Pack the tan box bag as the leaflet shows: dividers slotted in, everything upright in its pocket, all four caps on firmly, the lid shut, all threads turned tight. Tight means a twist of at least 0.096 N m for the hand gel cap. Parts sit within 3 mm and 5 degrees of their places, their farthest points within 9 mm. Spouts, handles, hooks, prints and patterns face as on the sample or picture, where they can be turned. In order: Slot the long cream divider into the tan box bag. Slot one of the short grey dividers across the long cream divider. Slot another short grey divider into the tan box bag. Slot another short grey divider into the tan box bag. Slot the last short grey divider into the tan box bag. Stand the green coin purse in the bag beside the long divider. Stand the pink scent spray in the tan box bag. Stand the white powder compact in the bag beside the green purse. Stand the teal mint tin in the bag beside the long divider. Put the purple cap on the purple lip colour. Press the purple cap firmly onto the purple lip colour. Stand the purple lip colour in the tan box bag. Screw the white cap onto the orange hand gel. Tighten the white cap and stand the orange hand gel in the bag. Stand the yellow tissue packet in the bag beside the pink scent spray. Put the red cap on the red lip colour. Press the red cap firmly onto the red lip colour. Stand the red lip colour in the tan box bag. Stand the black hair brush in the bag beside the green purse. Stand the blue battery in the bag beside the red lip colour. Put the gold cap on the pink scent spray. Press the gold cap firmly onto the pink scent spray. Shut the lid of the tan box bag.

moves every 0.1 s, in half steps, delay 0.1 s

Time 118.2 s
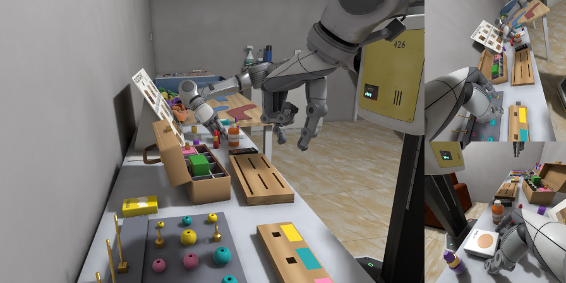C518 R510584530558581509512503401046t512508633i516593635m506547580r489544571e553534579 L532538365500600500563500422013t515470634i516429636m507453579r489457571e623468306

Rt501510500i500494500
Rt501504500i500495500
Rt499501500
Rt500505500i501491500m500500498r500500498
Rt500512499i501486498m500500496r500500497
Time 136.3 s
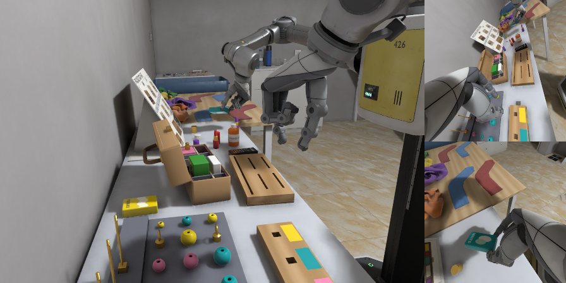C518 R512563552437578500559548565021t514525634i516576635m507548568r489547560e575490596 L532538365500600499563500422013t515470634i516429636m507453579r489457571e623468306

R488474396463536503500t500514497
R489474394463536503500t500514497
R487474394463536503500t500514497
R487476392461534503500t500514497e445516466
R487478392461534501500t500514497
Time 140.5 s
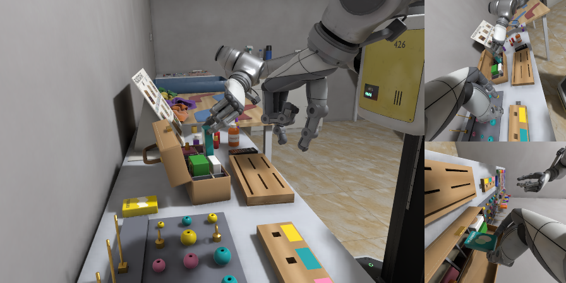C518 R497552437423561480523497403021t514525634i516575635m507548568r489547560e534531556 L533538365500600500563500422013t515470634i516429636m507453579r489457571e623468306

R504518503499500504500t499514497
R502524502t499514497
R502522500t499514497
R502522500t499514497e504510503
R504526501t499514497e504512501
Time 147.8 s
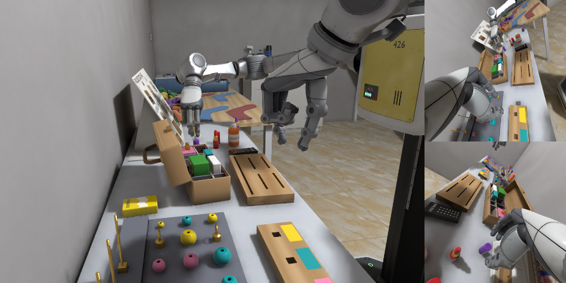C518 R484569491500600500489500401044t513514634i526575635m506574635r489543571e546525574 L532538365500600500563500422013t515470634i516429636m507453579r489457571e623468306

Rt502511500
Rt500504500i500497500m500498500r500500499
Ri500499500m500501500r499500500
Rt500502500r500500501
Rt500504500i500499500m501500500r500500501
Rt501509498i499496499m500496499r500500498
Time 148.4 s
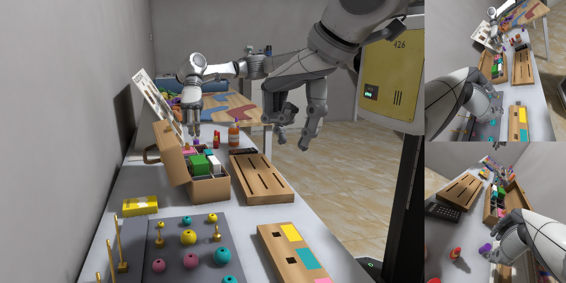C518 R484569491500600500489500401033t514525634i526574635m506574635r489543572e546525574 L532538365500600500563500422013t515470634i516429636m507453579r489457571e623468306

Rt500501500i500501500m500501500r500500499
Rm500502501
Rr500500501
hold
R502502500
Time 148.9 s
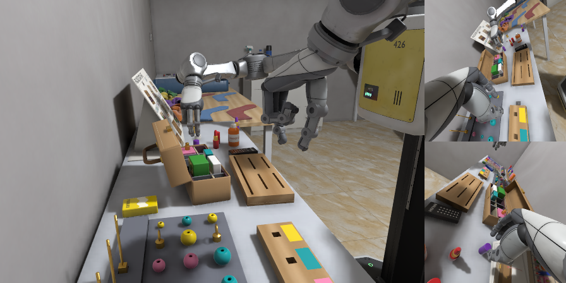C518 R484569491500600500489500401031t515527634i526574635m507575636r489543571e546525574 L532538365500600500563500422013t515470634i516429636m507453579r489457571e623468306

R500518498
R500534498
R500540498
R502534500
R502520500
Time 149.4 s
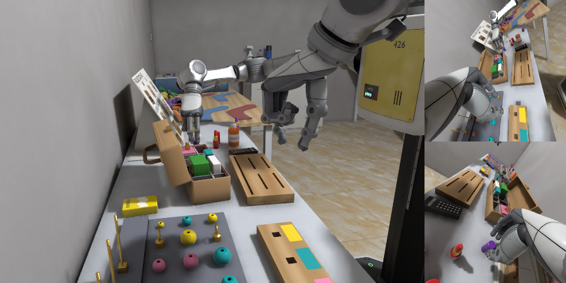C518 R484576491500600500489500401031t515527634i526574635m507575636r489543571e546528574 L532538365500600500563500422013t515470634i516429636m507453579r489457571e623468306

R502506500500500500500
hold
Rt500502500i500499500m500498499
Rt501505500i500496500m500494499
Rt501509500i500492500m500491500
Rt502510500i500490500m500489500
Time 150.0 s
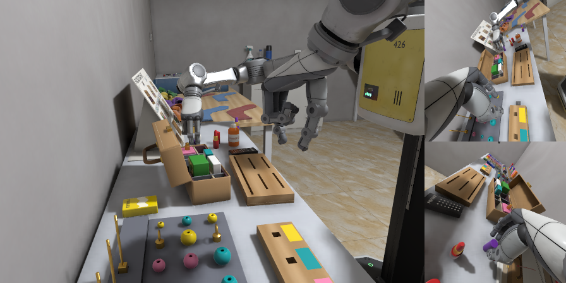C518 R484577491500600500489500401025t515530634i526572635m507571635r489543571e546529573 L532538365500600500563500422013t515470634i516429636m507453579r489457571e623468306

Rt500502500i500499500m500500499
Rt500506498i499499499m500499498r500500498
Rt501511496i499497499m500497498r500500497
Rt501512496i499495498m500494498r500500497
Rt500510497i499493498m499493498r500500497
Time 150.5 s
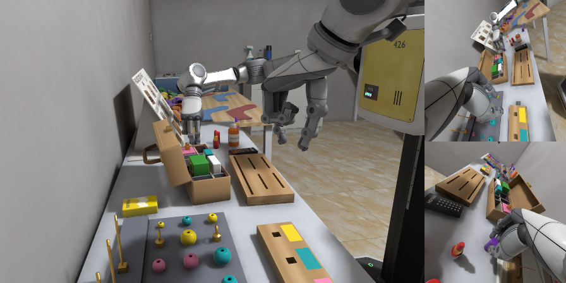C518 R484577491500600500489500401014t516537633i525567635m507567635r489544569e546529573 L532538365500600500563500422013t515470634i516429636m507453579r489457571e623468306

Rt500510497r500500497
R502496500t500510497r500500497
R502486500t500510497m500494498r500501497
R502474500t500510497r500501497
R502468500t500510497r500501497
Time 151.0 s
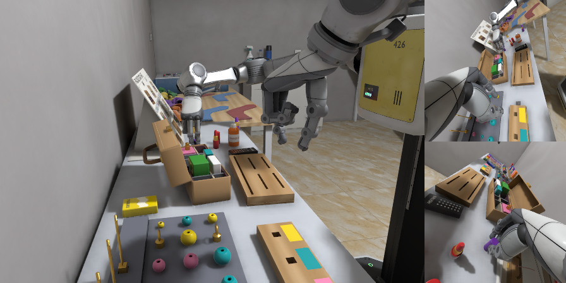C518 R484576491500600500489500401013t516537633i525566635m506566635r489544564e546528573 L532538365500600500563500422013t515470634i516429636m507453579r489457571e623468306

R502470500t500510497r500501497
R502480500t500510497
Rt500511497r500501499
Rt499511497r500501499
R502500500t499511497
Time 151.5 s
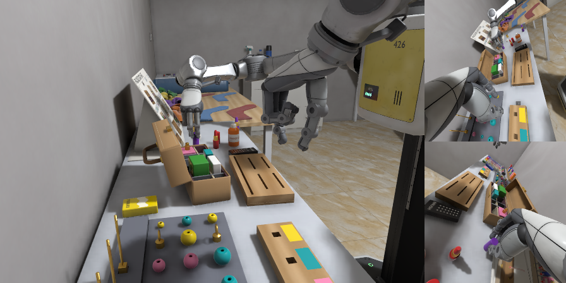C518 R484571491500600500489500401013t516537634i525566635m506566635r489546561e546526574 L533538365500600500563500422013t515470634i516429636m507453579r489457571e623468306

Rt499511497
Rt499511497
R504496503t499511496
R508478510500502500500t499511496m500495498
R514458521t499511496
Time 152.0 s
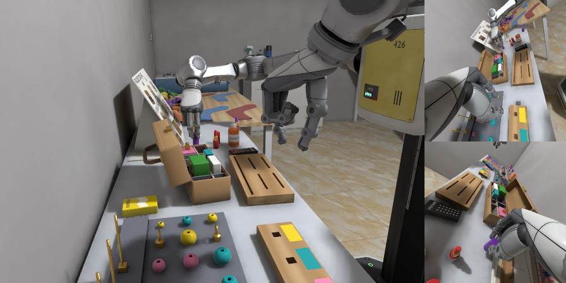C518 R484571491500600500489500401013t516537634i525566635m506566635r489546560e546525575 L532538365500600500563500422013t515470634i516429636m507453579r489457571e623468306

R529446542498504500500t499511497
R545444563498504498500t499511497
R556448581498506498500t499511497m500494498
R561454590t499512496
R562464593498504498500t499513496m500493498
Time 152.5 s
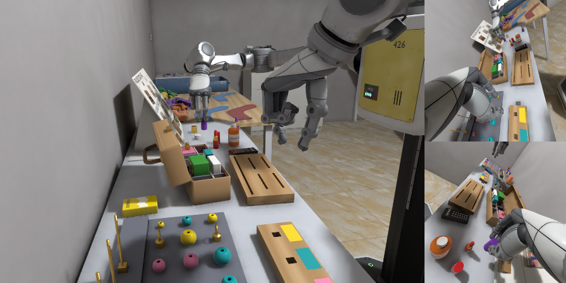C518 R494558506500600499484499401013t516537634i525566635m507566635r489546560e560515589 L533538365500600500563500422013t515470634i516429636m507453579r489457571e623468306

R564470595499504496500t499513496i499494499
R566476595499504496500t498513496i499494498
R566482595498504498500t498513496
R566490595498504498500t498513496
R562498593t498513496
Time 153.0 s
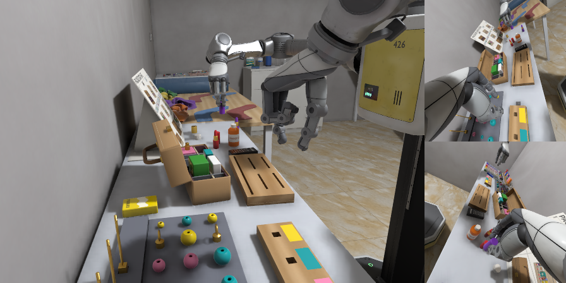C518 R509551528501600497481498402013t516537634i525566635m507566635r489546560e581503600 L532538365500600500563500422013t515470634i516429636m507453579r489457571e623468306

R554508581t498513496
R545518563t498513496
R531528542t498513496
R520530524t498513496
R510520512t498513496
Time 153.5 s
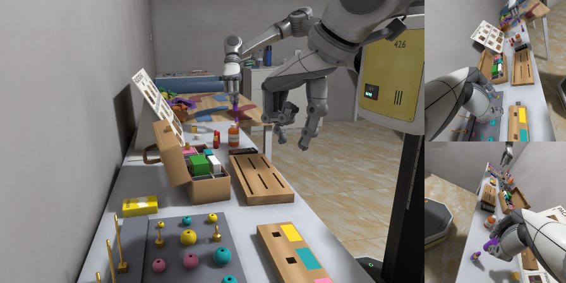C518 R522556547502600497480497402013t516537634i525566635m507566635r489546560e599479600 L533538365500600500563500422013t515470634i516429636m507453579r489457571e623468306

Rt498513496
R504498501t498513496
Rt498513496
Rt497513496
Rt497513496m500493497
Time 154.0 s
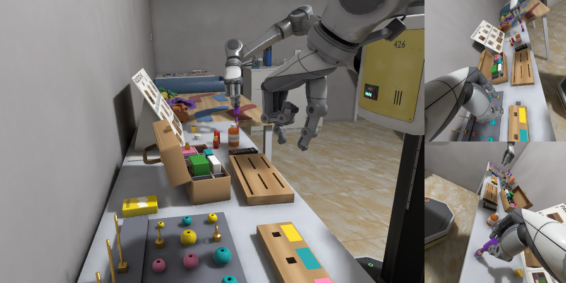C518 R522557548502600497480497402013t516537634i525566635m507566635r489546560e599479600 L533538365500600500563500422013t515470634i516429636m507453579r489457571e623468306

Rt497514496
R504504499497500504500t497514495
R507512497497500508500t497515495
R506520499t497515495
R504528499499500504500t497514495i499493498
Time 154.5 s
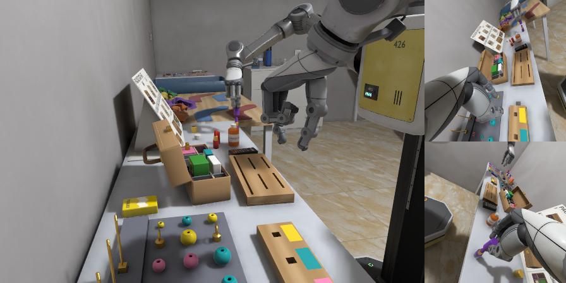C518 R523560548499600495480495402013t516537634i525566635m507566635r489546560e599477600 L533538365500600500563500422013t515470634i516429636m507453579r489457571e623468306

R502530500t497514495
R502528500t497514495
R502522500t497514495i499494498
R504520499t497514495
R504518499t497514495
